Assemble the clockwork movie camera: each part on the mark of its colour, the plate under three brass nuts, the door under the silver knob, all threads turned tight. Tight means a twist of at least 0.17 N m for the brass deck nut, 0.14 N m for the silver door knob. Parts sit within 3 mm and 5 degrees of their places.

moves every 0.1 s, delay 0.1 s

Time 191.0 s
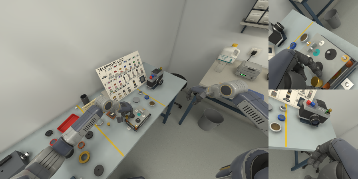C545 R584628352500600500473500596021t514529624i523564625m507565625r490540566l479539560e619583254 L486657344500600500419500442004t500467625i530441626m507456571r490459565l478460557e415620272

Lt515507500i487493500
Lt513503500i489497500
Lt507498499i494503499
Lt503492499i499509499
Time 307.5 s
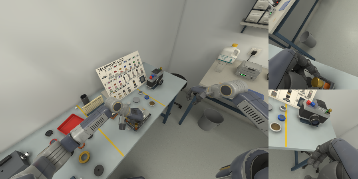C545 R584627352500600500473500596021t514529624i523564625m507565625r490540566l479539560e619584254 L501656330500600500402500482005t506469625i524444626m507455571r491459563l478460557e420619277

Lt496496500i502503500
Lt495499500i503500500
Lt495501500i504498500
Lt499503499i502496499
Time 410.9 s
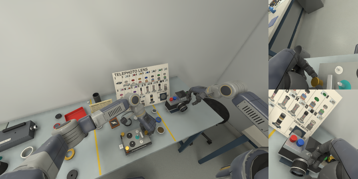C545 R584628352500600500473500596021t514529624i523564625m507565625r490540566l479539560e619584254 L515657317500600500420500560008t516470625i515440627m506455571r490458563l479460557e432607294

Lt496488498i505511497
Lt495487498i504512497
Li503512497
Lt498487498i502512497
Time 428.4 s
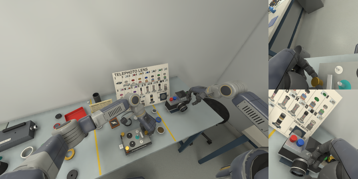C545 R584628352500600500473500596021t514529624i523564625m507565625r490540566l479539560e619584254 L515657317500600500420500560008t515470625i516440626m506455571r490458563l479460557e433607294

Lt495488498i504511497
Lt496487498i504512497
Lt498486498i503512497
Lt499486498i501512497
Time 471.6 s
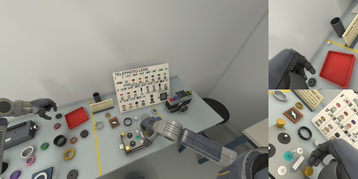C545 R516656318500600500445500584031t515524624i523569625m507570625r490540566l479539560e601612261 L387627331500600500494500400021t515478625i515428626m506456574r490460566l479461560e390614238

hold
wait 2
Rt500505500i500496500m500495500
hold
Rt500505500m500495500
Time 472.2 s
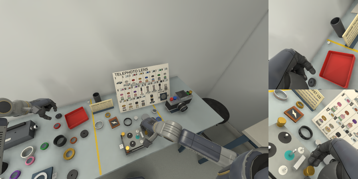C545 R516657318500600500445500584024t515527624i523567625m507567625r490540566l479539560e601612261 L387627331500600500494500400021t515478625i515428626m506456574r490460566l479461560e390614238

Rt500504500i500496500m500495500
Rt500504500m500495500
Rt500504500i500496500m500495500
Rt500499500i500496500m500494500
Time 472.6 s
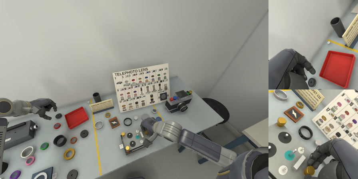C545 R516657318500600500445500584017t515530625i523563625m507562626r490540566l479539560e601612261 L387627331500600500494500400021t515478625i515428626m506456574r490460566l479461560e390614238

Ri500496500m500500499
Rt500502499i500501500m500498499
Rt501518495i499495498m499492496r500501499l500500498
Rt503528490i498490496m499487494r500500497l500500497
Rt503528489i498488496m499486494l501500497
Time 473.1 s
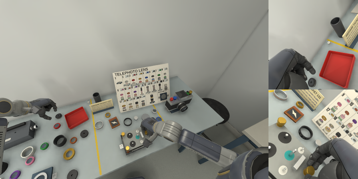C545 R516657318500600500445500584013t515532624i523561625m506560625r490540565l479539558e601612261 L387627331500600500494500400021t515478625i515428626m506456574r490460566l479461560e390614238

Rr500500497l501500497
Rt503526490r500500497
Rr500500497l500500498
Rr500500497l500500498
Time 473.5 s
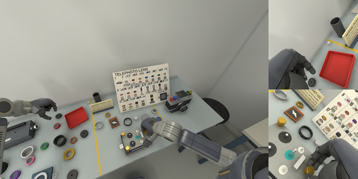C545 R516657318500600500445500584013t515532624i523560625m506560625r490540561l479539555e601612261 L387627331500600500494500400021t515478625i515428626m506456574r490460566l479461560e390614238

hold
Rr500501497l500501498
hold
hold
Rr499501499l500501499
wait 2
Rm499487494r500501499l500501499
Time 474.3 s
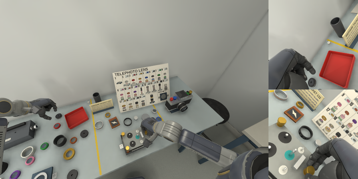C545 R516657318500600500445500584012t515532624i523560625m506560625r490542556l478542551e601612261 L387627331500600500494500400021t515478625i515428626m506456574r490460566l479461560e390614239

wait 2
Rt502526490r500502499
R501500499500501500500
R501500499500508500500
R500500499500515500500
R501500500500518500500
R501499500500519500500
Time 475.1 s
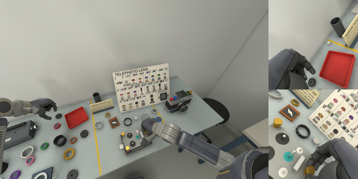C545 R516657318500600500458500591012t514533624i523559625m506560626r490543556l478542551e596618258 L387627331500600500494500400021t515478625i515428626m506456574r490460566l479461560e390614238

R501499500500519500500t505528488i498489495m500486493
R501500500500518500500t506531486i498487494m500484492
R502500499500518499500t507534484i497486494m499482491
R501499499500517499500t508536482i497485494m498481490
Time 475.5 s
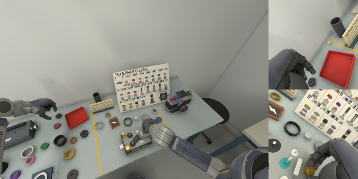C545 R516657318500600500485500599012t513533624i524559624m507560626r490543556l478542551e587625255 L387627331500600500494500400021t515478625i515428626m506456574r490460566l479461560e390614239

R501499499500511500500
Rt508535483
hold
hold
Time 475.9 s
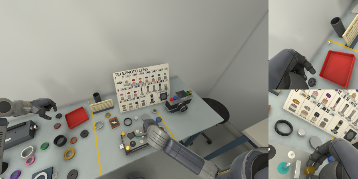C545 R516657318500600500498500600011t512534624i524559625m506560626r490543556l478542551e583627254 L387627331500600500494500400021t515478625i515428626m506456574r490460566l479461560e390614239

R501499500500504500500
R502499500500507500500t509535483i497484493
R502499500500509500500
R502499500500510500500
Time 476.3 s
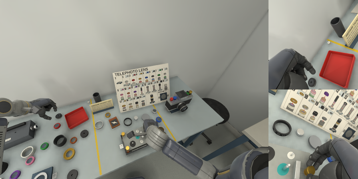C545 R516657318500600500503500600011t512534624i524559624m506560625r490543556l478542551e581628254 L387627331500600500494500400021t515478625i515428626m506456574r490460566l479461560e390614239

R501499500500510500500t511535483
R501499500500509500500
R501499500500509500500
R501499500500509500500
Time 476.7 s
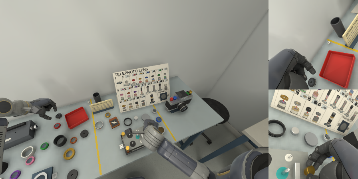C545 R516657318500600500519500598010t512534624i525558624m506560625r490543556l478542551e574632252 L387627331500600500494500400021t515478625i515428626m506456574r490460566l479461560e390614239

R501499500500509500500
R501499500500510500500t512535482
R502499500500510500500
R502499500500509500500
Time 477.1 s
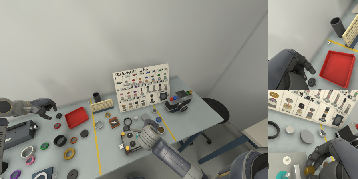C545 R516657318500600500531500595010t512534624i525558624m506560625r490543556l478542551e568633251 L387627331500600500494500400021t515478625i515428626m506456574r490460566l479461560e390614239

hold
R502499500501502500500t513535482i495484493m499481490
hold
hold
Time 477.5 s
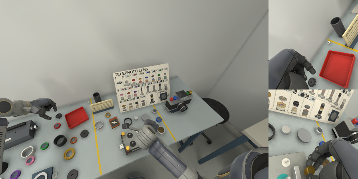C545 R516657318500600500538500592011t513534624i524559624m506560625r490543556l478542551e565634249 L387627331500600500494500400021t515478625i515428626m506456574r490460566l479461560e390614239

Rt510527489i497487495m500486493
Rt503510497i499495498m500495498
Rt499500500i501500500m500501500
R501500499t499499500i501502500m500503500
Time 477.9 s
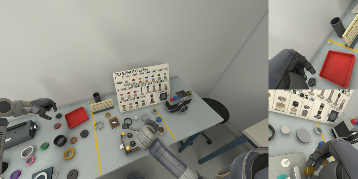C545 R516657318500600500539500592014t513531624i524560625m505560625r490543556l478542551e565634249 L387627331500600500494500400021t515478625i515428626m506456574r490460566l479461560e390614239

Rt499498499i500503500m500504500
Rt500497499i500504500m500505500
Rt501492500i500509500m500508500r500498504l501498502
Rt502493500i500507500l501497503
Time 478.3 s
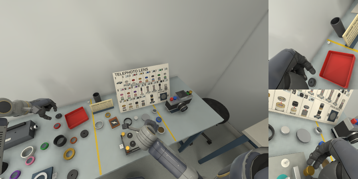C545 R516657318500600500539499592023t513527624i525565625m505566625r490543556l478541551e565634249 L387627331500600500494500400021t515478625i515428626m506456574r490460566l479461560e390614238

Rt502496501m501504500r500498507l500499504
Ri499501501r500500504l500499503
Rr500500502
Rr500500502l500500502
